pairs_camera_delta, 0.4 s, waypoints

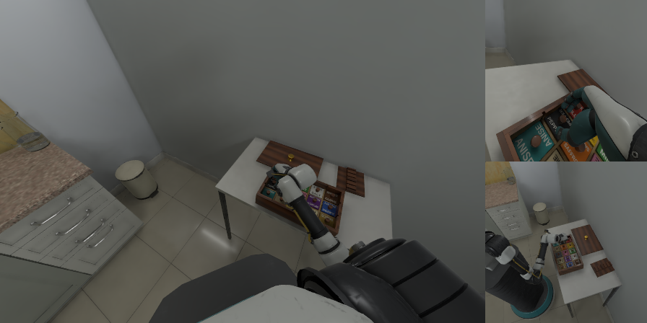R 149 90 757, -18 62 76, -1 -78 63, 38, tips 14 21 124, 24 73 125, 7 73 125, -10 40 62, -21 39 55. Base. Camera 699, 0 -68 -74

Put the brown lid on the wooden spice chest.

position x=+33 y=-63 z=+8 rotation rx=+1.4 ry=+7.9 rz=+4.2 grip=+1 thumb thumb_x=+0 thumb_y=-1 thumb_z=+0 index index_x=+0 index_y=+0 index_z=+0 middle middle_x=+0 middle_y=+0 middle_z=+0 ring ring_x=+0 ring_y=+0 ring_z=+3 little little_x=+0 little_y=+0 little_z=+4 | base forward=+0 left=+0 turn_left=+0.0
